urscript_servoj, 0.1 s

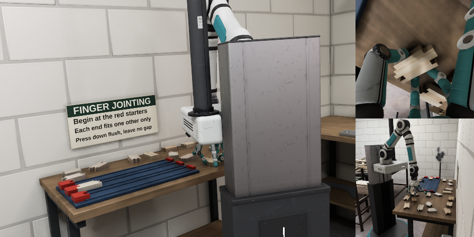R joints -8 36 134 0 9 87, 403 50 20, 0 0 -100, 19 -98 0, 47, tips 0 -31 147, 110 -36 132, 19 27 147, -18 26 147, -110 -36 132. Torso joints 785. Base. Camera -995 413 439, 98 -16 -15, -17 -98 -7
servoj([-0.1428, 0.6275, 2.3472, 0.0056, 0.1637, 1.5217])
rq_move(178)
set_thumb([0.000, -0.031, 0.147])
set_index([0.110, -0.036, 0.132])
set_middle([0.019, 0.027, 0.147])
set_ring([-0.018, 0.026, 0.147])
set_little([-0.110, -0.036, 0.132])
set_torso([0.785])
set_base([0.000, 0.000, 0.0000])

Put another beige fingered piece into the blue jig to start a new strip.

servoj([-0.1431, 0.5936, 2.3583, 0.0043, 0.1859, 1.5231])
rq_move(203)
set_thumb([0.000, -0.025, 0.145])
set_index([0.106, -0.035, 0.134])
set_middle([0.018, 0.023, 0.146])
set_ring([-0.016, 0.022, 0.145])
set_little([-0.106, -0.035, 0.135])
